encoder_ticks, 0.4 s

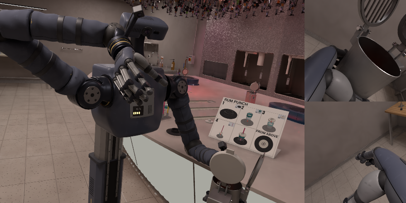R joints 2 124 40 138 -98 72 -27, 448 -238 487, 70 43 -56, 48 -87 -7, 96, tips 15 -12 123, 21 106 124, 4 106 125, -13 107 122, -28 104 102. L joints 12 22 -28 109 42 -33 64, 536 4 126, 14 -94 -30, -99 -15 0, 79, tips 15 7 123, 20 -86 125, 4 -88 126, -13 -89 122, -28 -87 109. Torso joints 792. Base. Camera 856 -613 584, -72 65 -23, 65 75 10
2072,3455,2498,3614,933,2867,1739,96,15,-12,123,21,106,124,4,106,125,-13,107,122,-28,104,102,2180,2296,1729,3293,2523,1673,2775,79,15,7,123,20,-86,125,4,-88,126,-13,-89,122,-28,-87,109,792,0,0,2048

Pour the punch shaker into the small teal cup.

2072,3459,2500,3614,935,2868,1742,96,15,-12,123,21,106,124,4,106,125,-13,107,122,-28,104,102,2179,2299,1730,3296,2525,1675,2776,64,13,-19,124,20,-60,122,4,-74,125,-13,-82,122,-26,-82,110,792,0,0,1972
